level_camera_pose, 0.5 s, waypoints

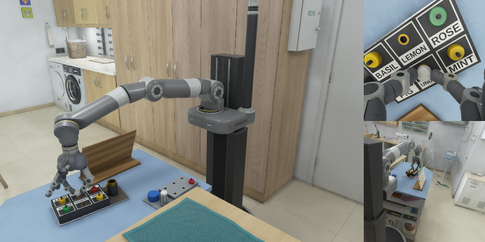R -444 657 990, 0 100 0, -100 0 -1, 19, tips 0 -23 176, 30 105 172, 0 19 178, -30 95 176. Base. Camera 737, -1 34 94, 100 1 0
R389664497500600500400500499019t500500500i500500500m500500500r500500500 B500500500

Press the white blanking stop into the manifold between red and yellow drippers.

R389671498500600500400500499004t500514495i500503498m500480492
